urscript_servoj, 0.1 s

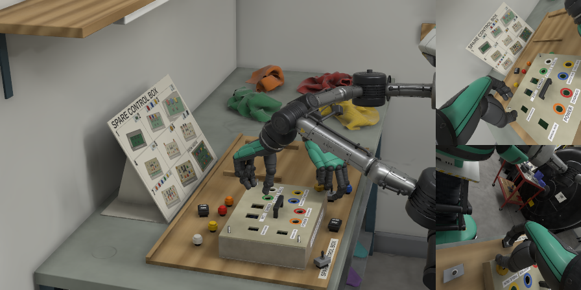R joints 100 2 -82 75 119 -84 -67, 406 149 92, 0 -1 -100, -76 65 -1, 34, tips 25 22 125, 23 71 125, 6 71 126, -10 40 66, -21 39 60. L joints 110 79 -78 99 100 -72 -9, 539 358 185, 0 0 -100, -88 48 0, 30, tips 15 -24 124, 23 -69 126, 7 -69 125, -10 -40 66, -22 -39 59. Torso joints 168. Base. Camera 161 1782 898, 29 -88 -38, -95 -31 -2
servoj([1.7492, 0.0417, -1.4247, 1.3026, 2.0814, -1.4578, -1.1777]) # right
rq_move(164) # right
set_thumb([0.025, 0.022, 0.125]) # right
set_index([0.023, 0.071, 0.125]) # right
set_middle([0.006, 0.071, 0.126]) # right
set_ring([-0.010, 0.040, 0.066]) # right
set_little([-0.021, 0.039, 0.060]) # right
servoj([1.9212, 1.3843, -1.3657, 1.7221, 1.7454, -1.2550, -0.1490]) # left
rq_move(175) # left
set_thumb([0.015, -0.024, 0.124]) # left
set_index([0.023, -0.069, 0.126]) # left
set_middle([0.007, -0.069, 0.125]) # left
set_ring([-0.010, -0.040, 0.066]) # left
set_little([-0.022, -0.039, 0.059]) # left
set_torso([0.168])
set_base([0.000, 0.000, 0.0000])

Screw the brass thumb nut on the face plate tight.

servoj([1.7497, -0.0093, -1.4181, 1.2013, 2.0784, -1.4832, -1.2279]) # right
rq_move(178) # right
set_thumb([0.013, 0.028, 0.124]) # right
set_middle([0.006, 0.071, 0.125]) # right
servoj([1.9205, 1.3807, -1.3666, 1.7189, 1.7445, -1.2546, -0.1489]) # left
rq_move(174) # left
set_thumb([0.016, -0.025, 0.124]) # left
set_ring([-0.010, -0.040, 0.065]) # left
set_little([-0.021, -0.039, 0.059]) # left
set_base([0.000, 0.000, 0.0010])
